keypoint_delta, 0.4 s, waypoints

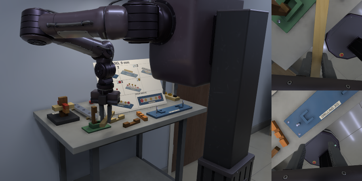R 180 331 1224, 0 100 0, 100 0 8, 47. L -117 384 964, 0 100 0, 98 0 -19, 19. Base. Camera 1322, 1 26 97, 100 -2 0

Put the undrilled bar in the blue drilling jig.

R500491500 L499491499483499503520500496
